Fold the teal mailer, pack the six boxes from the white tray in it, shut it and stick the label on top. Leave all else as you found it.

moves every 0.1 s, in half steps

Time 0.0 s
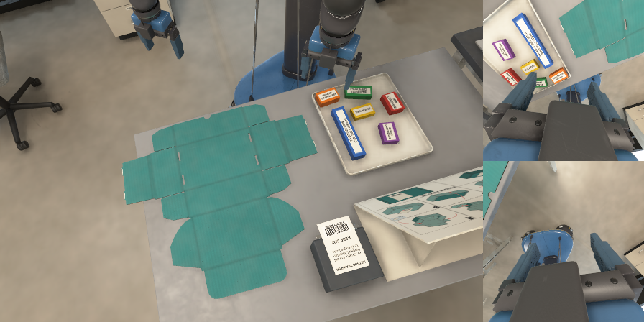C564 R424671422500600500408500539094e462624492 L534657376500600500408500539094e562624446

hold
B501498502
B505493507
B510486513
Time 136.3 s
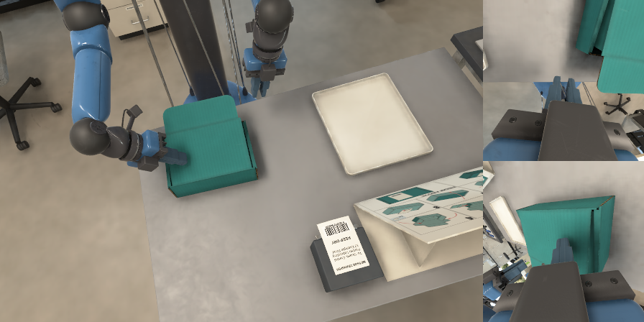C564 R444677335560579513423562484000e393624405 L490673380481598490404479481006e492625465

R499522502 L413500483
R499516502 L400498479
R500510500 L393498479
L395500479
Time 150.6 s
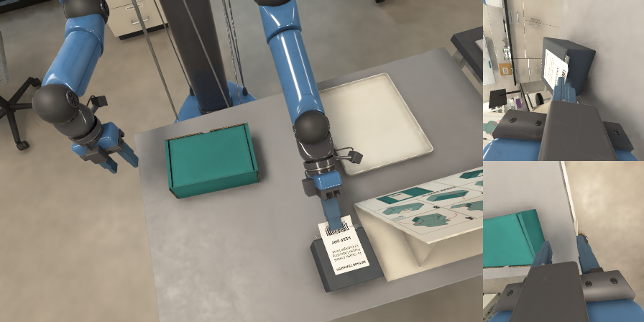C564 R409671330516598489403514481047e390626414 L534682291521553418487585551000e504618410

hold
L499498502
L500490500
L502478495
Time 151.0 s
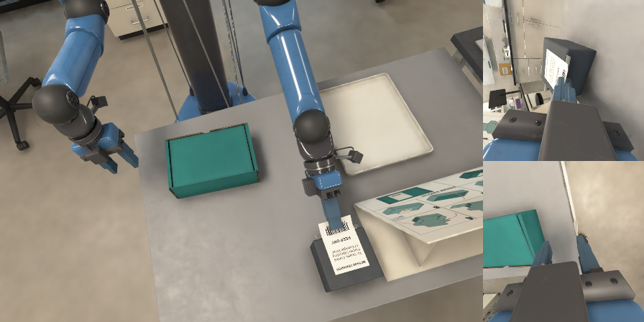C564 R409671329516598489403514481047e390626414 L534681291521553418487585551000e504618410

L505462485
L508452473
L509448465
L511446461
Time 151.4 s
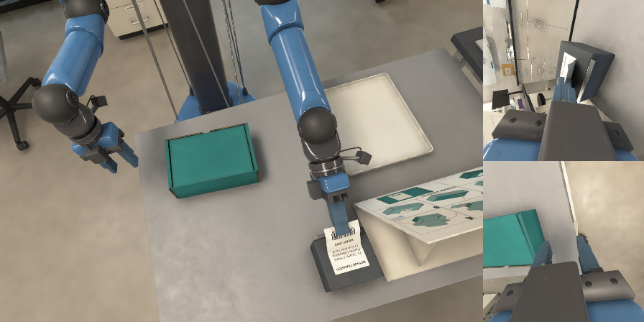C564 R409671329516598489403514481047e390626414 L535671285521553418487585551000e504617408

L512444459
L509450465
L508452468
L506458476
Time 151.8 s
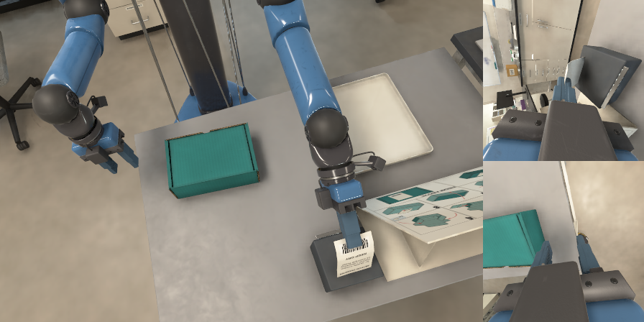C564 R409671329516598489403514481047e390626414 L537660277521553418487585551000e506613402

L505464485
L501470492
L500478500
L496486505
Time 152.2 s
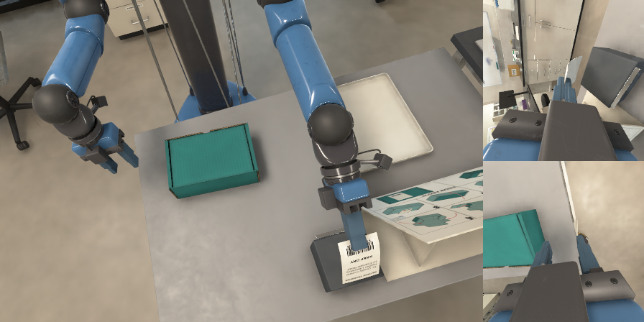C564 R409671329516598489403514481047e390626414 L538654276521553418487585551000e506612401

L490494508
L480498515
L470498522
L460500530
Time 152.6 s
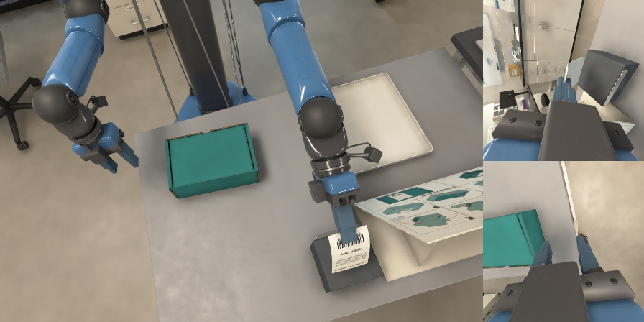C564 R409671329516598489403514481047e390626414 L533654279521553418487585551000e504615405

L450500539
L437500546500502500500
L430500554
L424500556500502500500
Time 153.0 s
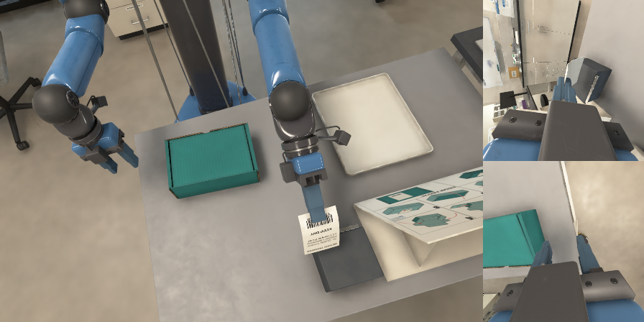C564 R409671329516598489403514481047e390626414 L518654290521553418488585552000e498621416

L422500557
L424500558500502500500
L424500558
L422500557498504499500
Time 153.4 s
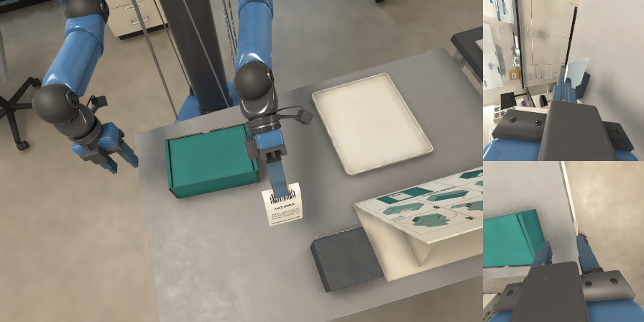C564 R409671329516598489403514481047e390626414 L501654303520553418488585552000e494625430

L422500557
L424500558500502500500
L424500558
L422500557499502502500
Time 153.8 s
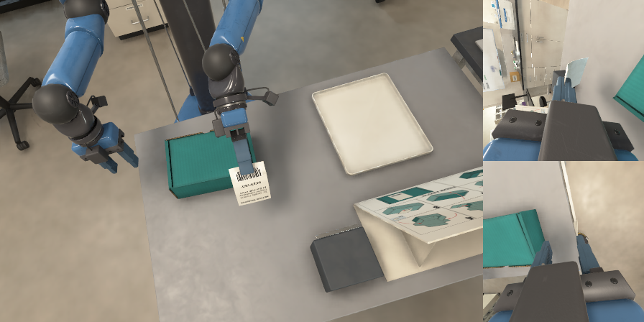C564 R409671329516598489403514481047e390626414 L484654316519553417489585552000e492626441

L422500557499504502500
L424500558
L424502556
L431502550500502500500
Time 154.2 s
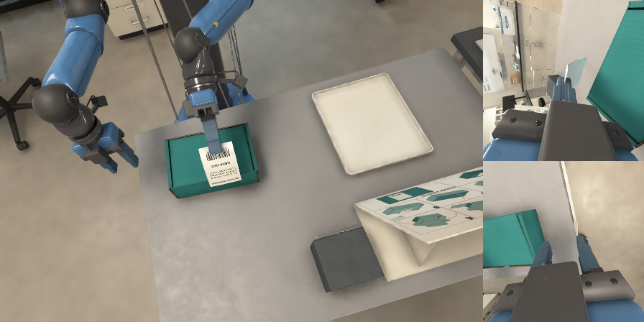C564 R409671330516598489403514481047e390626414 L467654328517552417490585551000e494627448

L439500543
L451500535502502501500
L462500527
L474500519
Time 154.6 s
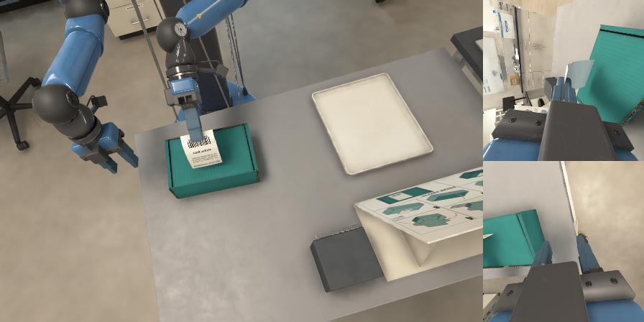C564 R409671329516598489403514481047e390626414 L457654336516553417490585552000e495627449

L484500512500502500500
L490500507
hold
hold
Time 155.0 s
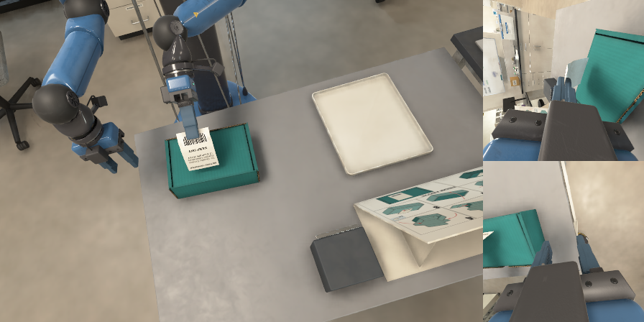C564 R409671329516598489403514481047e390626414 L455654337516553416490585552000e495627449

hold
L502506496
L501512494500502500500
L501514487
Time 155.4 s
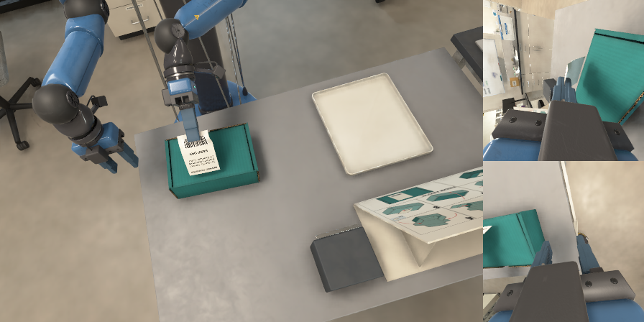C564 R409671329516598489403514481047e390626414 L456656336515553416491585552000e495627449

L503516484
L502516486
L501516492
L501514498
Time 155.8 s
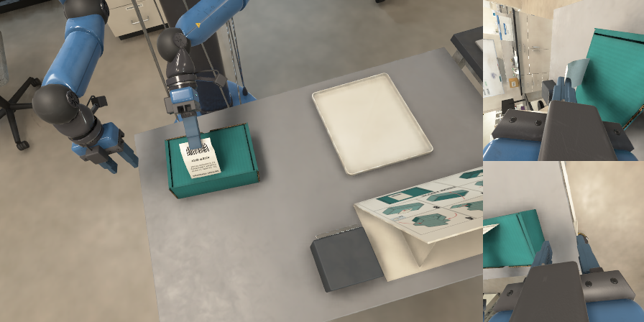C564 R409671329516598489403514481047e390626414 L456659333515553416491585552000e493627448

L500512504
L497512516
L496512524
L496516529
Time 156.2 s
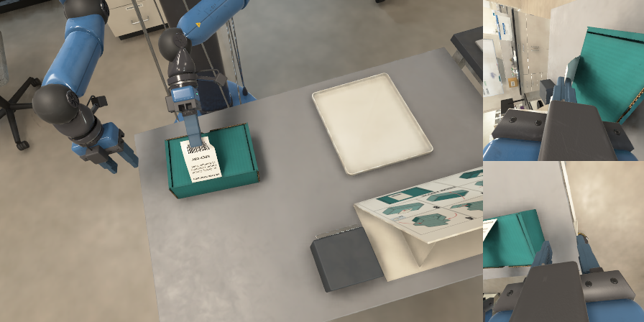C564 R409671329516598489403514481047e390626414 L455662337515553416491585552000e495627449

L495522531
L494530532
L495534531
L494538528
